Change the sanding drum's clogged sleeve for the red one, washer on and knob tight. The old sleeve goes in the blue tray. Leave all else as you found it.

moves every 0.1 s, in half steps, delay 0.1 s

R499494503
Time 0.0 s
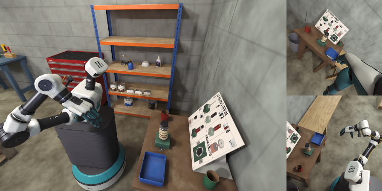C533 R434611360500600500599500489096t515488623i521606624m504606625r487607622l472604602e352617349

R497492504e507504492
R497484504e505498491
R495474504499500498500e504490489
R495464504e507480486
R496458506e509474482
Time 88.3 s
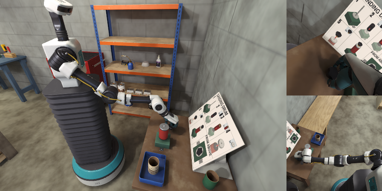C533 R547677414500600500599500489025t515518625i515574626m506544574r490540566l479539559e445617426

Rt501514496i502482495m500500497r500500497l500500497
Rt501519496i502481495m500500497
R498492501t501521496i502480495m500500497r500500497
R498478501500494500500m500500497r500500497l501501498
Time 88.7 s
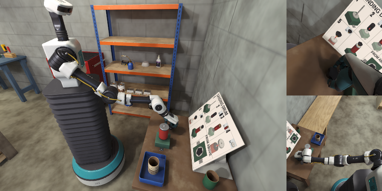C533 R547677414500600500599500489024t515518624i515571625m506544571r490540563l479539557e445617426

R498460501500488500500m500500497l501501498
R495440498500476500500m500500497r500500497l501501498
R490428494500466500500m500500497l500500498
R487420486500460500500m500500497r500501497l500500498
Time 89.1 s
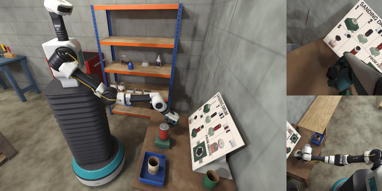C533 R547668413500600500600500504024t515518624i515571625m506544567r490540559l479540554e444617423

R484422481500460500500
R481424474500460500500m500500497l500501498
R478424468500458500500
R474428464501458502500m500501498r499501499
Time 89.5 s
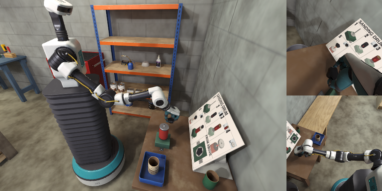C533 R544654408500600499595500530024t515518624i515571625m507544563r491541557l479541552e443616414

R472432460501458502500
R468438455501458502500
R466442452502458499500r500501499l500501499
R463448449502460499500
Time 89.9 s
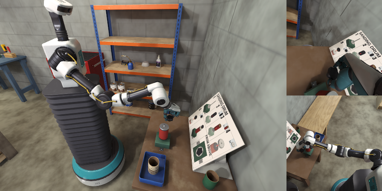C533 R538642399500600499583500556024t515518624i515571625m506545563r490542557l478541551e444610402

R462454447500460500500
R461462446501462502500
R462474447501464502500
R472492460501474502500
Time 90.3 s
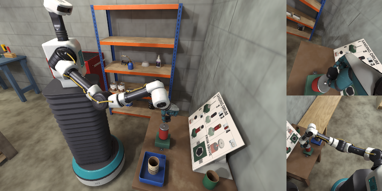C533 R531636389500600500566500575024t515518624i515571625m506545563r490542556l478542551e444604393

R483508479500482500500
R491508495
hold
hold
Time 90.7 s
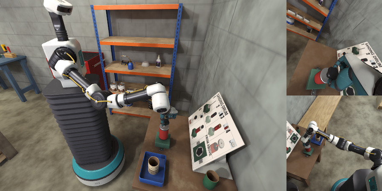C533 R530637386500600500559500581024t515518624i515571625m506545563r490542556l478542551e444602391

R496496500
hold
hold
R497496504
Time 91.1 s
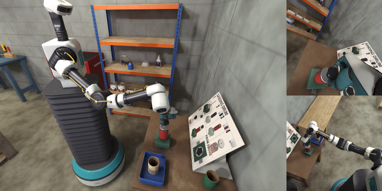C533 R529637385500600500559500580024t515518624i515571625m506545563r490542556l478542551e444602391

R496498506
R494500510
R494504507
R495506504
R496508502
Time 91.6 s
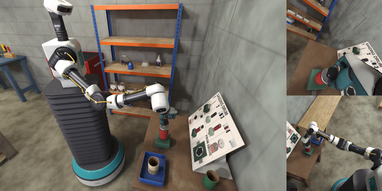C533 R529638386500600500559500580024t515518624i515571625m506545563r490542556l478542551e443603391

R496508502
R496506502
hold
R496500502
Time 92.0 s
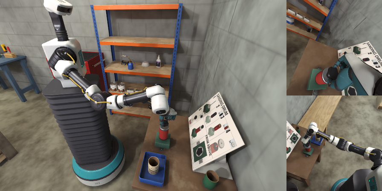C533 R529641386500600500559500580024t515518624i515571625m506545563r490542556l478542551e443604391

hold
hold
R496498502500536500500t501519496r500501500
R496498502500572500500t501517497i503482496
R496498502500594500500t500516497i502484496
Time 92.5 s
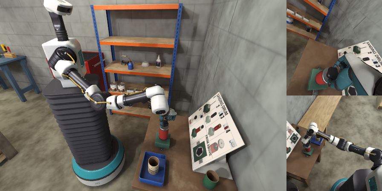C533 R529641386500600500570500571024t515518624i515571625m506545563r490543556l478542551e437609389

R496498502500600500500t501515497
R497498504500608500500t502514498i502484496
R496498502500616500500
R495498503500622500500t503513498
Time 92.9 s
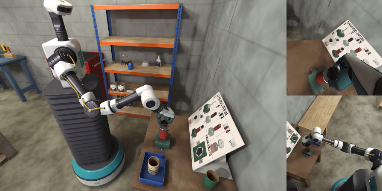C533 R529641386500600500599500511024t513519624i515572625m506545563r490543556l478542551e431619394

R495498504498626501500
R495498504498626501500
R495498504498626501500
R494498505498624501500
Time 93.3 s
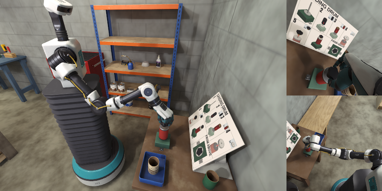C533 R529641386500600501575500434024t514520624i515573625m506545563r490543556l478542551e437622413

R494498507498618501500t502514498i502482496
R494498507499610503500t501512498i501484497
R494498507501598502500t500505499i500493499
R496498506500580500500t500499500i500501500
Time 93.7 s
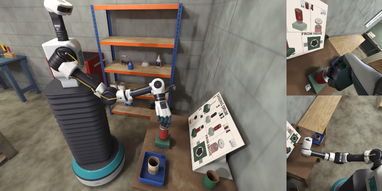C533 R529641386501600500515500401023t515520624i516573626m506545563r490543556l478542551e447613422

R496498506500568500500t500496500i501502500
R496498506501526502500t500494500i501504500
R496496506501480502500t500492500i500507500m500499504r500498503l500498503
R495496504500446500500i499506499m500499506r500497504l500499503
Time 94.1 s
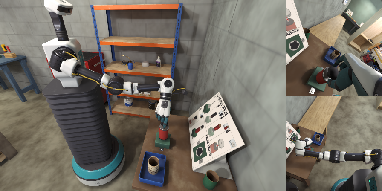C533 R529641386500600500476500403030t515516624i516578626m506545563r490543556l478542551e455602425

R495494503499434498500t500497500m500500507r500499505l501498506
R496496500500416500500i499501500m500500506r500499503l500499504
R498498501500396500500i499499500m500500506
R498496501500384500500r500500502l500500502
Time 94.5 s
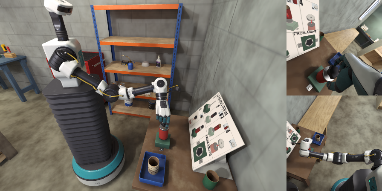C533 R529641386500600500525500403037t515512624i515583625m506544571r490541561l478540556e444617420

R496496502500378500500i500499500r500500502
R496494502500378500500l501500502
R498496501499376498500r500500502
R499494503502376499500r500500502
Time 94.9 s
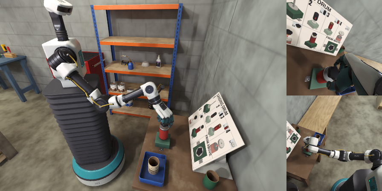C533 R529641386499600499588500452036t515512624i515582625m506544574r490540563l478540558e432623404

R498496501502380499500r500500502l500500501
R498494501502388499500
R498496501502392499500r500500501
R499494503503400501500t500510500i500489500
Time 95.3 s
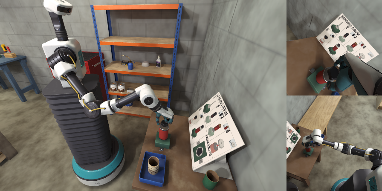C533 R529641386500600498596501529036t515512624i515582625m506544574r490540565l478539559e432615390

R498494501503404501500t501508500i501492500
R498494501503412501500t500502500i500497500
R497494499502442499500t500499500i500499500
R497492499502482499500t500514498i501484497m500500499r500500499l501500499
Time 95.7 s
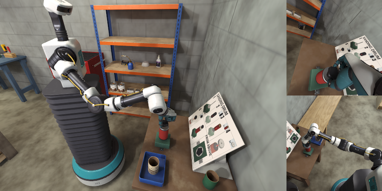C533 R529641386500600499565501576027t516518624i515575625m506544574r490540566l478539559e441606391

R496494495500532500500t502531492i504469491m500500497r500500497l501500497
R496494497500570500500t503540487i505463485
R495494498500592500500t502534489i504467487m500500497r500500497
R496494500500600500500t502530491i502469489m500500497r500500497l500500498
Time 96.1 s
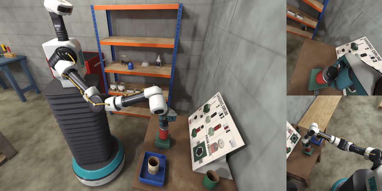C533 R529641386500600500578500562022t515520624i519572625m507544571r490540563l479540557e435611388

R497494504500604500500t505525493i496472491m500500497l500500498
R496492506497612499500t513524493i490473490m500500497r500500497l500500498
R499494498497620499500t509522495i500475493m500500497r500500497l500501498
R498494501498622501500t505517496i500481495m500500497l500501498
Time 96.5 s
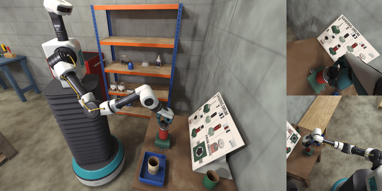C533 R529641386500600500600500504022t515521624i517572626m507544568r490540560l479540555e430619393

R498494501498624501500t502514497i499484496m500500497r500501497l500501498
R497494504498626501500t499511498i500488497m500500497l500501498
R496494502498626501500t498509498i501490498m500501498
R496494502498620501500m500501498r499501499l500501499
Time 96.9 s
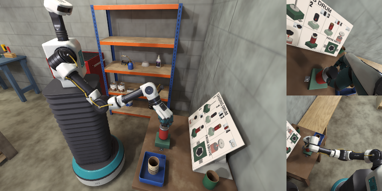C533 R529641385500600501562501422024t519519624i514572625m507544564r491541557l478541552e440620416

R496494502498612501500t499511498i501488498m500501499
R497494504498598501500t500506499i500494499
R496494502498582501500t501500500i500501500m500499501r501499500
R497494504498570501500t501498500i500503500l500499500
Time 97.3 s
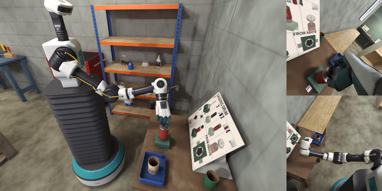C533 R529641385500600500495500400025t517518624i514572625m507545563r490542556l478542551e453606424

R496494502500536500500t501496500i500504500
R497494504500488500500t500492500i500509500m500499503r500499502l501498502
R496498502500450500500t498494500i500508500m500500506r499499506l500499503
R496498502500434500500t498497500i501505500m500500506r499500505l500499503
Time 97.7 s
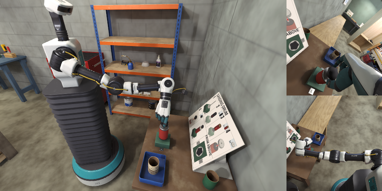C533 R529640386500600500482500402033t518513624i514579625m507543565r491540557l478540552e453605424

R496496500500418500500t498500500m500500506r500500503l500499506
R496496502500398500500m500500505r500500502
R496496502500384500500r500500502
R496496502500380500500r500500502l501500502
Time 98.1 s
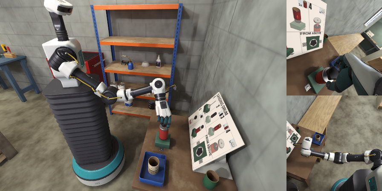C533 R529640385500600500540500409036t516511624i515582625m507543573r490540562l478539558e441619417

R498496501500378500500t499500500m500500501r500500502
R498496501502376499500r500500502
R499496503502376499500
R497496504502380499500r500500501
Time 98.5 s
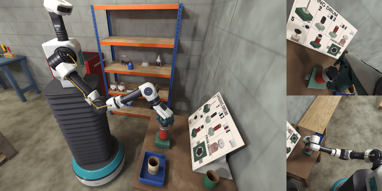C533 R529641385499600499591501458036t515511624i515582625m507543574r490540565l479539560e433622404

R499494503502386499500
R498494501502392499500
R498494501504398500500t500508500i500492500
R498496501504404500500t500506500i500494500
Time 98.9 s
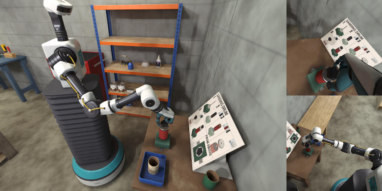C533 R529641385500600498591501543036t515512624i515582625m507543574r490540565l479539560e434612389

R498494501503412501500t500501500i500499500
R497494504502436499500t500503500i500495500
R497494504502472499500t500503500
R496496502500498500500
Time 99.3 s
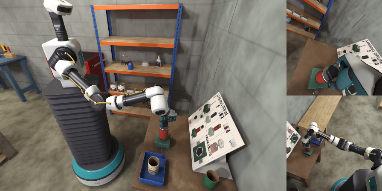C533 R529640385500600500560500580030t515516624i515577626m507543574r490540565l479539560e443603391

Rt501509499i501492499l500500499
R496496502t502522495i503479494m500500497r500501498l500500498
Rt503534490i504467488r500500497l501500497
Rt503531491i504469489m500500497
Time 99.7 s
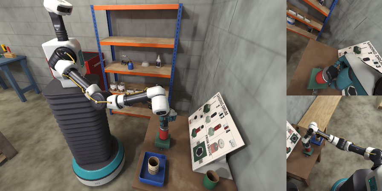C533 R529641385500600500559500581024t515519624i516573625m507543572r490540564l479539558e444603391

R496496502t503532491i505469490m500500497r500500497l501501497
Rt502527493i505474492m500500497r500500497
R496496502500520500500t500518496i502482496m500500497l500500498
R496496502500554500500t500516497i501484497m500500497r500500497l500500498
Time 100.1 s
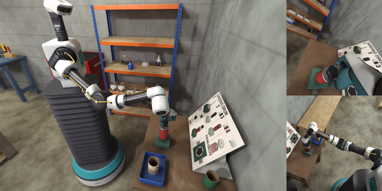C533 R529641385500600500559500580024t516519624i516572625m507543569r491540561l479540555e443604391

R496496502499584498500t500513498i500487498m500500497l500500498
R496496502499598498500t501510498i500489498m500500497r500501497l500501498
R496498502499604498500t502512498i501487497m500500497l500501498
R499498503500610500500i501486497m500501498r499501498
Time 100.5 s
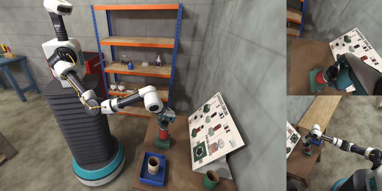C533 R529640385500600500589500545025t514519624i515573626m507544565r491540558l479540553e433613389

R499496503500616500500t502515497i502484496m500501498r499501499l500501499
R499496503500624500500t502520496i502480495m500501499
R498496501498624501500t502522495i502479494r500502499l500501499
R498496501498626501500t502524495i502477494
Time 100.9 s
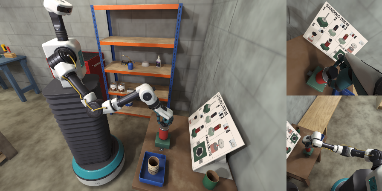C533 R529641385500600501592500460025t515518624i516572625m507545563r490541556l478541551e434623405

R498496501498624501500
R498496501498620501500
R496496502499614503500t503523495i503480495
R496496502499606503500t502514498i502488498
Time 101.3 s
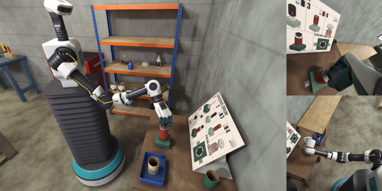C533 R529641385501600501533501406025t514518624i515571625m507545563r490543556l478542551e446614421

R496496502498586501500t500502500i500498500
R499496503498572501500t500498500i499502500
R496496502500548500500t501496500i499504500
R496496502500502500500t501493500i500509500m500500502r500499501l500499501
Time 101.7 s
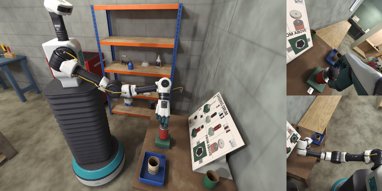C533 R529641385500600500476500403027t514517625i515573626m507545563r490543556l478542551e456599425

R495498503500460500500t501495500i500510500m500499506r500499502
R495496503500438500500i500506500r500498506l501498505
R496494502500424500500m500500506r500499504l500499504
R498496501500404500500m500500506l501498504
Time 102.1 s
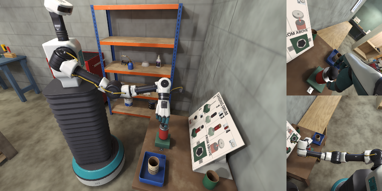C533 R529641385500600500495500400037t515511625i515582626m507544568r490541558l478541552e451607424

R498498501500388500500r500498503l501498503
R496496502500380500500t500501500r500498503l501499503
R496494502499378498500r500499503
R498496501501376497500m500500501
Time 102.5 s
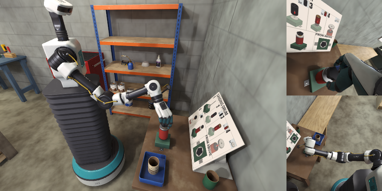C533 R529641385499600500569501428037t515511624i515582626m507544573r490539563l479538558e436622410

R499496503502378499500r500501501l500500501
R499496503502380499500r500501501
R497494504502382499500r500501501l500501501
R496496502503388501500r500501501
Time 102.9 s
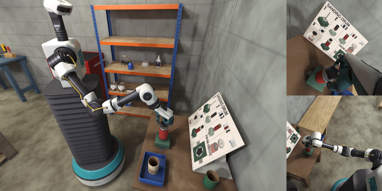C533 R529641385499600499600501501036t515512624i515582626m507544574r490540565l479538559e431618393

R498494501503394501500t500504500i500496500
R500494500504404500500t500502500i500497500
R500494500504412498500t501515498i501485498m500500498r500500499l500500499
R499494503502426499500t500504500i500495500m499500500r500500501l500499500
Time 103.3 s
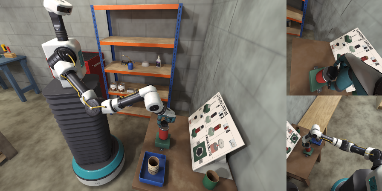C533 R529641385499600500576501566032t515514624i515579626m507544574r490541566l479539559e440607390

R495496504500460500500t500504500i500495500
R495496504500502500500t499510498i501489498m499500500r499500500
R496496500500548500500t501527494i503474493m500500497r500500497l501501498
R496496500500580500500t503539487i505464486
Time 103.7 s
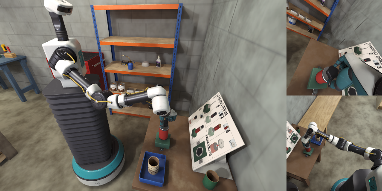C533 R529641385500600500562500578025t515518624i515573625m506544573r490540566l479538559e441605390

R496496502499598498500t504536488i505466487m501500497r500500497l501501497
R497496504499602498500m501500497r500500497l501500497
R499496503500606500500t505530491i502469490m500500497
R500496500500614500500t503527493i505473492m500500497r500500497l500500498
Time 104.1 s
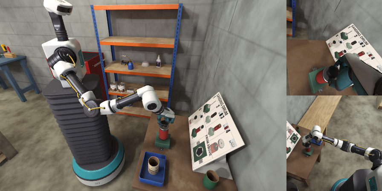C533 R529641386500600500597500525023t515521624i514573625m507544569r490540562l479540556e431618391

R498496501500622500500t502522494i504477494m500500497r500500497l500500498
R498496501497624499500t501518496i503482496m500500497l500500498
R499496503498624501500t501515497i502485497m500500497r500501497l500501498
R499496503498626501500t501515497i501486497m500500497l500501498
